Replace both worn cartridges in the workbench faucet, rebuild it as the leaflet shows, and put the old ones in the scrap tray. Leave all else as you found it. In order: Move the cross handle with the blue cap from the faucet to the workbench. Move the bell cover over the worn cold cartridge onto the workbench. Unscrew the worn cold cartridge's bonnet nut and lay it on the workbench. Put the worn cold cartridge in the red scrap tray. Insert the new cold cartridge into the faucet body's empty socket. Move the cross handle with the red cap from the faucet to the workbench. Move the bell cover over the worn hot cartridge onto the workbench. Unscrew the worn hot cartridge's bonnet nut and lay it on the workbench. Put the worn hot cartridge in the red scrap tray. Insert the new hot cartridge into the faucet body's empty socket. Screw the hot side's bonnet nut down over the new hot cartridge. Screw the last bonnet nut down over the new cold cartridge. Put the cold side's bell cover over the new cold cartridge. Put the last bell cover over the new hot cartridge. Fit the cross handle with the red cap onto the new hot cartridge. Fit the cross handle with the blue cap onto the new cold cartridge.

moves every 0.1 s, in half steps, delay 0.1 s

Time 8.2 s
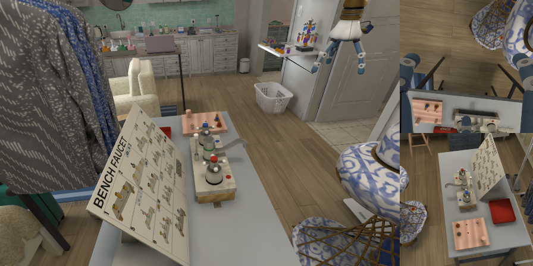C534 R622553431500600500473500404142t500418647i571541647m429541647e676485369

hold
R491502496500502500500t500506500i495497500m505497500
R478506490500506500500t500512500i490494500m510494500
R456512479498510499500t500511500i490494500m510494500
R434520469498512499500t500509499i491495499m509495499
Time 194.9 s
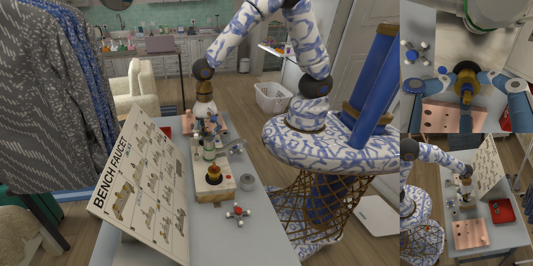C534 R504608408500600500405500532034t500476645i522513646m478511646e566494420

R498498496500604500500
R497498498500604500500
R498500499500604500500
R498500499500604500500
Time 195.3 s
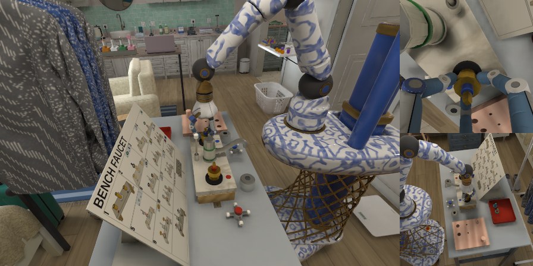C534 R504608408500600500455500589034t500476645i522513646m478512646e567494416

R498500499501604498500
R498500499501602498500t500522489m533487480
R499500502500602500500
R499500502500604500500
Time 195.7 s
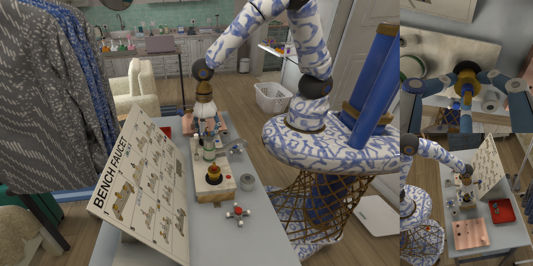C534 R504608407500600500531500595034t500477645i523513646m478512646e568495411

R500500500500604500500
R500500500500604500500i468483480m533487480
R502500501501604498500
R502500501501586498500e505508469
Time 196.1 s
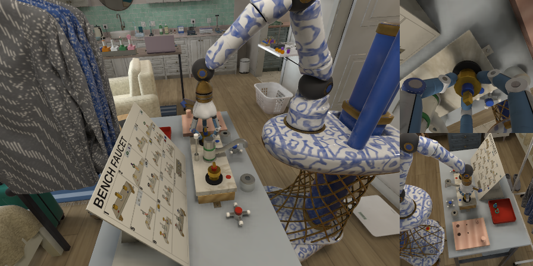C534 R503608407500600499589500545034t500477645i523513646m479513646e568496406

R502500501500558500500i467485480e505508465
R502500501500542500500i466487480m531483480e505510465
R502500501501538498500e504518452
R502500501500528500500i465488480m529482481e505518455
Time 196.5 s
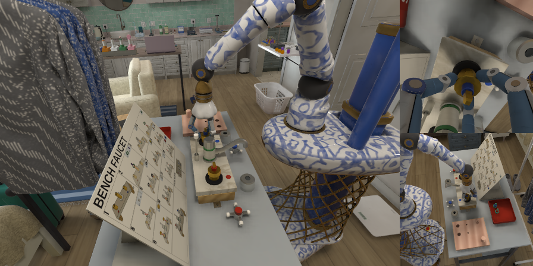C534 R503608407500600500600500495034t500476645i525511646m481515646e569498399

hold
hold
Rt500521490i467486481m528483482
R502500501500498500500t500510496i482493493m515491493
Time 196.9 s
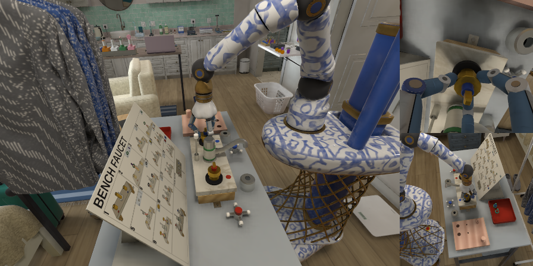C534 R503608407500600500599500483034t500476645i524512646m481515646e569500393

R502500501500494500500t500499500i500499500m501500500e500504490
R502500501500494500500i501500500m499501500e500506486
R502500501500492500500t500499500i501501500m499501500e501506488
R502500501500488500500t500499500i501501500m499501500e501506488
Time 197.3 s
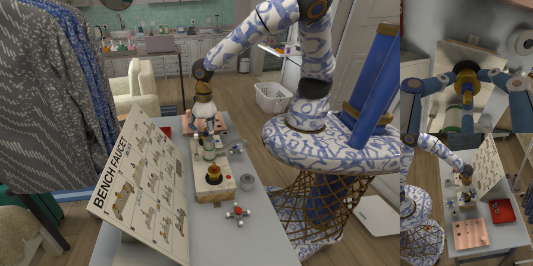C534 R503608407500600500599500486038t500474646i526512646m479515646e570501392

R502500501500478500500t500498500i502502500m498502500e500506490
R502500501500446500500t500497500i503502500m498503500
R500500500500418500500t500497499i501501499m498502499
R500500500500406500500t500498500i500501500m497501500
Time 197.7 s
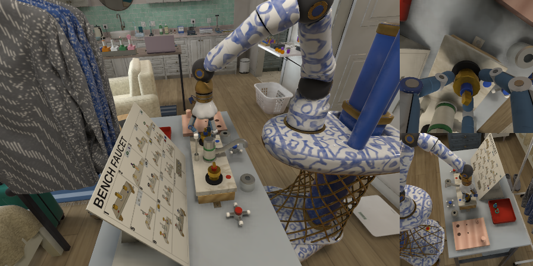C534 R504608408500600500599500517044t500471646i528514646m476517646e570501391

R500500500499404502500t500498500i500501500m496500500
R500498500499404502500t500498501i500502500
R500498500500404500500t500498501i500502500m497499500
R500500500500404500500
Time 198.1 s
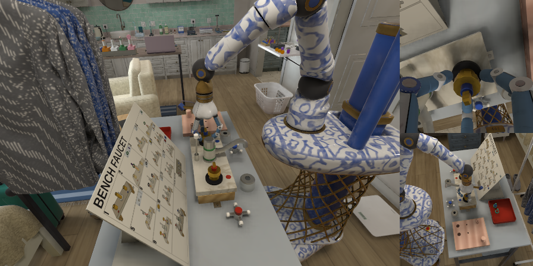C534 R504608408500600500562500578048t500468646i528515646m473517646e569498398

R500500500500404500500i501501501
R500498500499404502500
R500498500497410500500t500502500i499499500m502499500
R500498500498442499500t500504500i496497500m507496500
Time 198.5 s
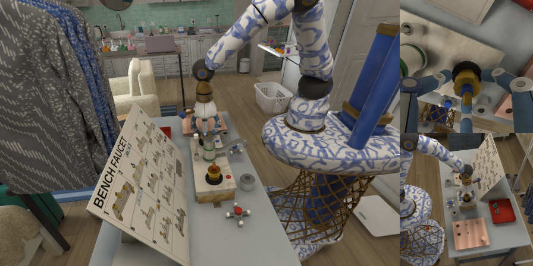C534 R504608407499600500494500600050t500467646i529517647m472517646e569496404

R500500500500474500500t500504500i495497500m505497500
Rt500504500i496498500
Rt500504500i495498500m499500500
Rt500504500i496498500m499500500
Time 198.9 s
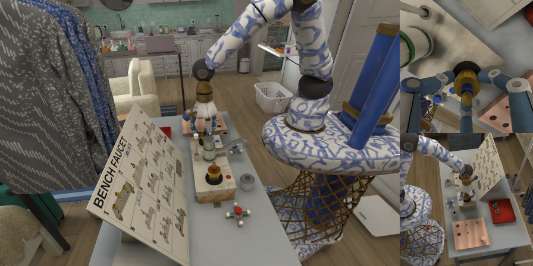C534 R504608407500600500475500597040t500472646i524514647m476514646e569496406

Rt500502500i496498499m504498499
R500500500500506500500t500508497i487493494m514492495
R500500500500528500500t500510495i485491492m516491493
R500500500500552500500t500512495i483491492m516490493
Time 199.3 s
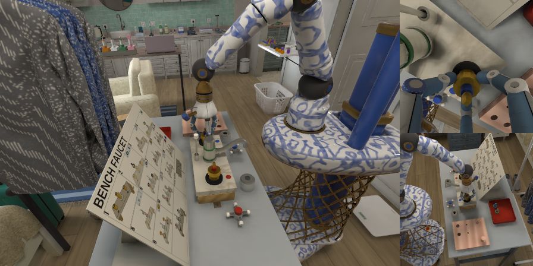C534 R504608408500600500480500598035t500475646i522512646m477513646e568496406

R500500500500562500500t500513494i481490490m518488491
R500498500501566498500t500514494i479490489m519487490
R500498500501566498500t500516493i477490488m520486489
R500500500500564500500t500518492i473489486m522483487
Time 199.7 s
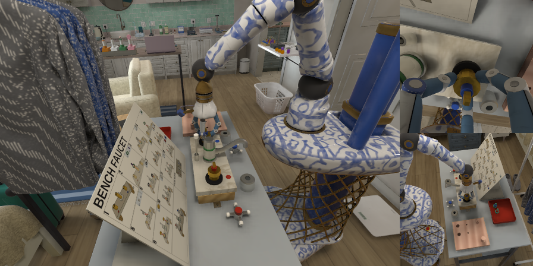C534 R504608408500600500526500596034t500476646i523510646m480514646e569497403

R500500500500566500500t500520490i470488483m524481484
R500498500500564500500t500521489i468489482m523479484
R500498500500548500500t500521490i468492483m521478485
R500500500500498500500t500520490i467494483m519477485
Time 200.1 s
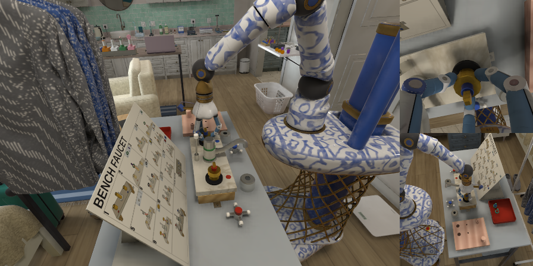C534 R504608407500600500566500575033t500476645i526507646m483517645e569498399

Ri465495483m517475485
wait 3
R500498500t501518492i469491484m520480486
Rt500508497i486496495m509491496
Rt500499500i500500501m500500501
R500498500i501501500m499500500
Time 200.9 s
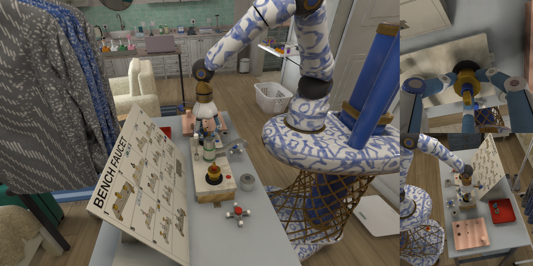C534 R504608407500600500561500579034t500476645i525509646m481515646e569498399

R500498500t500499500m498500500
R500498500t500501499i498500499m500498499
R500490500500498500500t500500499i499501499m499499499
R502480501500490500500t500493500i504505500m492502500
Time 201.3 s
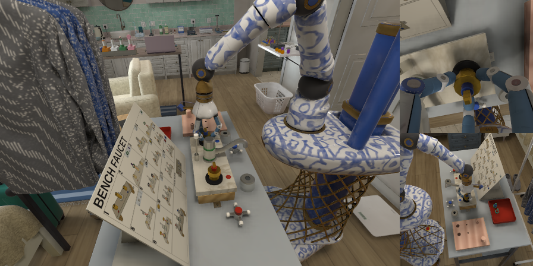C534 R504608407500600500562500578038t500474646i527509646m480517646e569498399

R505472506500466500500t500486501i509510500m486505500
R511470512500440500500t500488501m488504500
R521478522500424500500t500494501i504506500m493502500
R530490531500416500500m498500500
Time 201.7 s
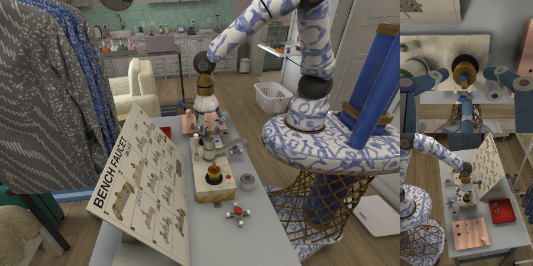C534 R506602409500600500533500594061t500461646i534518646m468520646e572494403

R534500536500410500500i499500500
R531506536500406500500
R532508535500402500500
R532510535500400500500
